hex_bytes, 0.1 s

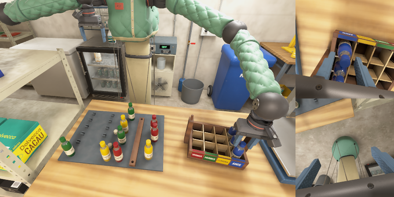R -309 245 856, 0 100 0, -98 0 18, 110. L 384 513 340, 0 100 0, -97 0 25, 42. Base. Camera 643, 0 62 78, 100 1 0

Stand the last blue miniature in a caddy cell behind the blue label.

8008008008008008000008028007E28008008009A8800800800
